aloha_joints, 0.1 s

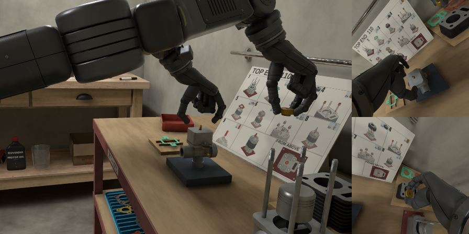R joints 119 12 -91 44 -102 76 -143, 732 -127 213, 0 0 -100, 100 -8 0, 19, tips 15 29 124, 24 63 125, 6 65 125, -10 43 55, -22 42 51. L joints 117 18 -93 87 69 -86 79, 601 37 140, 0 0 -100, -98 -18 0, 40, tips 15 -9 115, 15 -84 116, 6 -44 74, -10 -40 67, -21 -39 59. Torso joints 173. Base. Camera 390 -718 329, 19 96 -22, 98 -18 6
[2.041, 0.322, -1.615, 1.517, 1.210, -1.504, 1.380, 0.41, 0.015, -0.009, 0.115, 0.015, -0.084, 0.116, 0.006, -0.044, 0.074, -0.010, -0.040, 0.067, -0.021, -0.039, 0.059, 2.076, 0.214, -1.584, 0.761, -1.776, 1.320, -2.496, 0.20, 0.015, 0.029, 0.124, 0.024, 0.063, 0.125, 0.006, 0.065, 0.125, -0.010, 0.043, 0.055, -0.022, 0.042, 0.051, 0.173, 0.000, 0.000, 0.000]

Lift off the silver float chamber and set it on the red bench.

[2.010, 0.323, -1.628, 1.534, 1.179, -1.490, 1.408, 0.42, 0.015, -0.009, 0.115, 0.015, -0.084, 0.116, 0.006, -0.044, 0.074, -0.010, -0.040, 0.066, -0.021, -0.039, 0.059, 2.076, 0.213, -1.584, 0.761, -1.776, 1.320, -2.497, 0.04, 0.017, 0.045, 0.120, 0.022, 0.056, 0.123, 0.006, 0.058, 0.123, -0.010, 0.043, 0.055, -0.022, 0.042, 0.051, 0.173, 0.000, 0.000, 0.000]
